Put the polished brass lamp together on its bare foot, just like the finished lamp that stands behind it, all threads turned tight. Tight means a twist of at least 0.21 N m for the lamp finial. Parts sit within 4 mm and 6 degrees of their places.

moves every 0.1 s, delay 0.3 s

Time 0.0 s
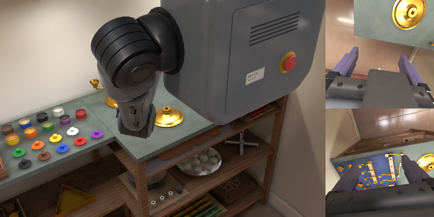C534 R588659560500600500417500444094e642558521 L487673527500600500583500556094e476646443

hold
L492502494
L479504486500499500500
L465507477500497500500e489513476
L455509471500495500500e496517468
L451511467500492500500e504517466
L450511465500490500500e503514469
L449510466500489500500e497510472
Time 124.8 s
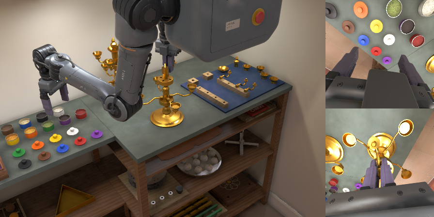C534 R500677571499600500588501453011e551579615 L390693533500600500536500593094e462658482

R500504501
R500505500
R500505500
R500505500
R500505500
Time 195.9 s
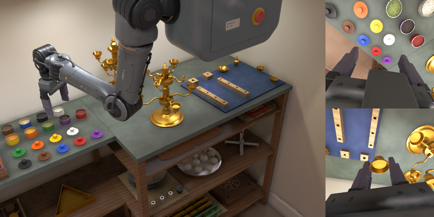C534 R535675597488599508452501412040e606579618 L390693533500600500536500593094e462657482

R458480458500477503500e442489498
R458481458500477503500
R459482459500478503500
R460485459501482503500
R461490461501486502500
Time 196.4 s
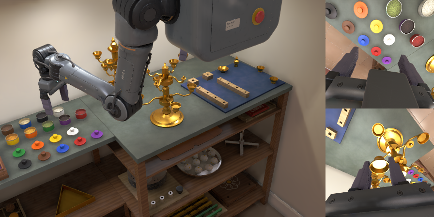C534 R512664574482598501494500400040e575573621 L390693533500600500536500593094e462658482

R465498465500490502500e453499480
R471505471500493502500
R478514478500496501500
R484521484500498501500
R491523491500499501500
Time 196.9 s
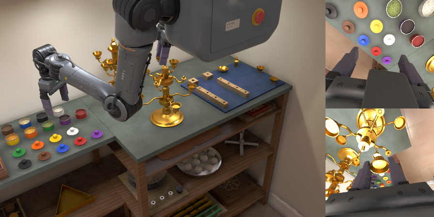C534 R490658553479598496526502403040e546571613 L390693533500600500536500593094e462658482

R497521496
R499512499
hold
hold
hold
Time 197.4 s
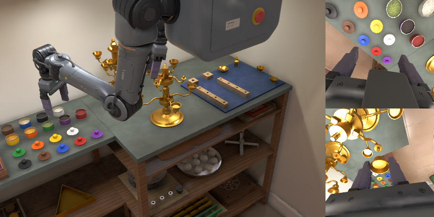C534 R483668545477597495530502405040e536579607 L390693533500600500536500593094e462657482

hold
R501501501
R502502501500500499500
R503502501499500498500
R503502501499500498500
R503503501
R504503501500500499500
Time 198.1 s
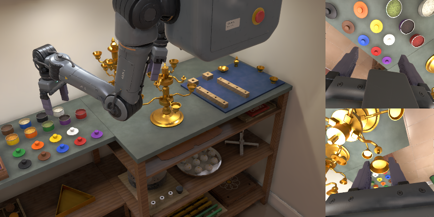C534 R483670545478597495530502405040e536580607 L390693533500600500536500593094e462657482

R503503501
R502504501500500499500
R501504501
R501503501
R501502501
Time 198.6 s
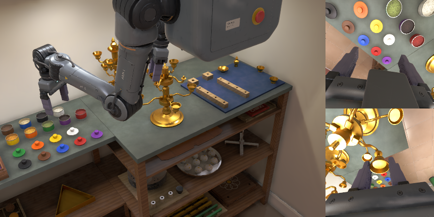C534 R485671546480598495530501405040e537581608 L390693533500600500536500593094e462657482

R500502500
R500503500
R500504500
R500504500
R500504500
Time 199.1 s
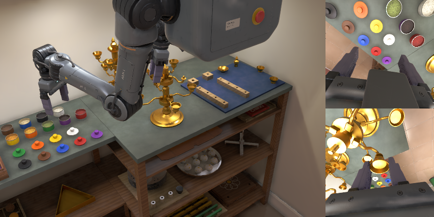C534 R485673546481598495530501405040e537582608 L390693533500600500536500593094e462657482

R500504500
hold
hold
R500500500500500500513
hold
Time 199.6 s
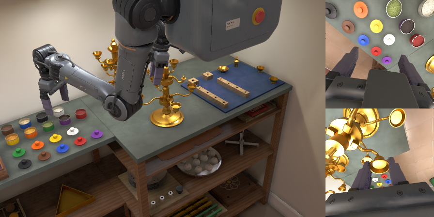C534 R485675546481598494530500405040e537583608 L390693533500600500536500593094e462657482

hold
hold
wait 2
R500499500
R501490500e500491501
R503480501e502483503
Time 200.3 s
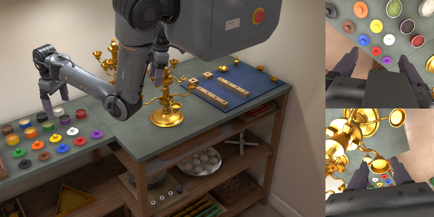C534 R485675546481598494530501405053e537583608 L390693533500600500536500593094e462657482

R507473505e507479506 Le500500500
R512471509500500499503
R519478514
R525487520501499498500
R532497527502499497500
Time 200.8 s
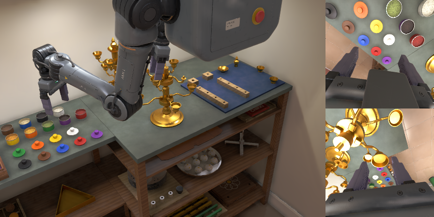C534 R487668547481598494530501405053e538577609 L390693533500600500536500593094e462657482

R537504532503498496500
R541512535505498494500e534496512
R543517537506497492500e527486507
R543519537506497490500e524486506
R544520537506497490500e524497505
